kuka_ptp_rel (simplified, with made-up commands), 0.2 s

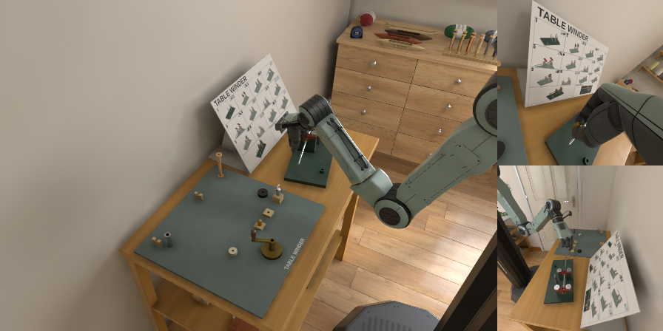R joints 20 14 116 -26 -99 33, 552 -254 149, 2 -3 -100, 43 -90 4, 0, tips 19 44 148, 21 70 150, 8 54 76, -13 52 68. Torso joints 673. Base. Camera 332 761 976, 26 -70 -66, -94 -34 -2

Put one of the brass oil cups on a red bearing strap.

PTP_REL {A1 4.05, A2 3.32, A3 -4.78, A4 -2.74, A5 -0.61, A6 4.47}
GRIP(0.5)
